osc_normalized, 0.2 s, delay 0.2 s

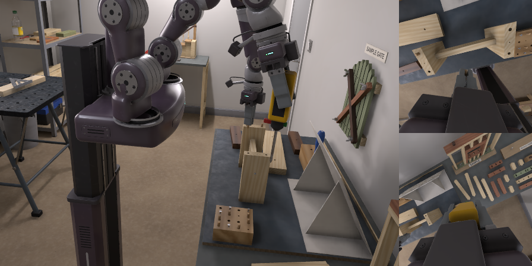R 415 -286 1352, 37 -11 -92, -28 -96 0, 46. L 381 177 1111, 0 -1 -100, -43 -90 1, 6. Base. Camera 280 -1007 1572, -6 91 -41, 99 9 6

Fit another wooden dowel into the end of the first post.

[0.000, 0.003, 0.001, 0.000, 0.000, 0.000, 0.23, 0.009, 0.247, -0.026, 0.000, 0.000, 0.219, 1.00, 0.000, 0.000, 0.000]
